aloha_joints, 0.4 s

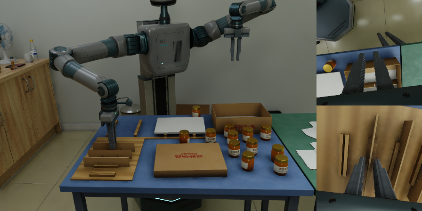R joints 91 72 -108 102 -94 75 -29, 523 -508 36, -2 -2 -100, 86 -50 -1, 18. L joints 135 57 -113 137 -62 85 -135, 384 266 301, -1 0 -100, 49 87 0, 18. Torso joints 672. Base. Camera 1588 -747 603, -86 38 -35, 42 91 -5
[2.362, 0.996, -1.964, 2.391, -1.074, 1.480, -2.365, 0.14, 1.587, 1.262, -1.877, 1.786, -1.639, 1.309, -0.510, 0.14, 0.672, 0.000, 0.000, 0.000]

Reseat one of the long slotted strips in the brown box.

[2.344, 0.969, -1.979, 2.384, -1.095, 1.452, -2.276, 0.17, 1.625, 1.276, -1.854, 1.804, -1.620, 1.364, -0.512, 0.14, 0.672, 0.000, 0.000, 0.000]
